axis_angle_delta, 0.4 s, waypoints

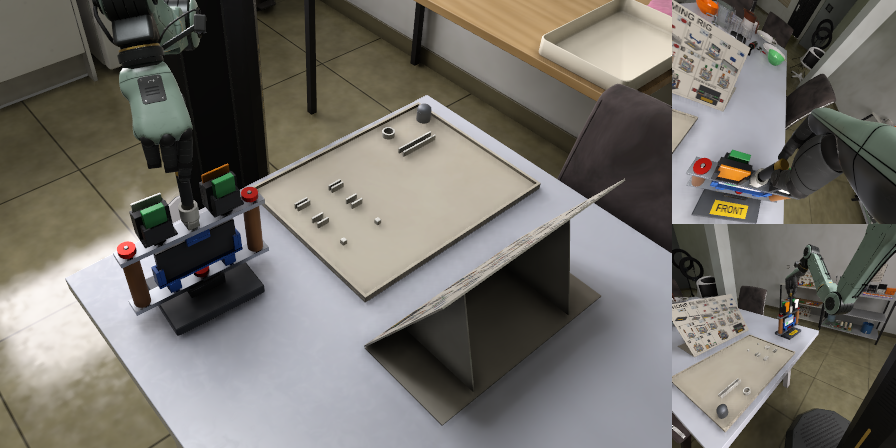R 621 56 1065, -3 -1 -100, 95 30 -4, 6, tips 20 38 149, 21 72 150, 8 53 78, -14 50 69. Base. Camera 1455 265 1778, -70 3 -71, 4 100 1

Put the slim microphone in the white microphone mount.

position: 0.0 0.0 -1.0; rotation: -0.57 0.82 -0.03 0.7; gripper: 0.0; thumb: 0.0 0.6 -0.2; index: 0.0 -0.5 -0.1; middle: 0.0 0.0 0.0; ring: 0.0 0.0 0.0
base: 0.0 0.0 0.0
